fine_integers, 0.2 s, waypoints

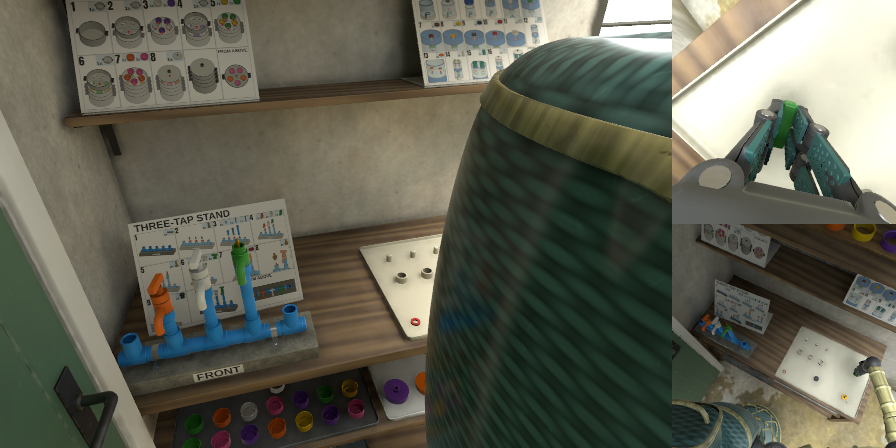R 707 -563 67, 1 0 -100, -59 81 0, 14. Base. Camera -123 317 722, 84 -26 -48, -31 -95 -4
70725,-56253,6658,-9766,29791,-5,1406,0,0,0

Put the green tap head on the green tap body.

70194,-52588,9026,-9174,30048,-16,10,0,0,-1
